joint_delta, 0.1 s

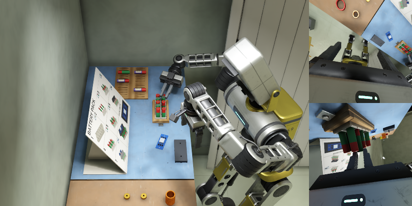R joints 116 137 -123 103 141 -69 87, 254 -445 88, 67 66 -34, -70 71 -1, 17. L joints 126 19 -87 96 -54 100 -98, 341 23 335, 0 0 -100, 0 -100 0, 110. Torso joints 409. Base. Camera 831 918 1484, -26 -67 -70, -93 36 0

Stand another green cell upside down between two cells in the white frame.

R502500495497499501496496
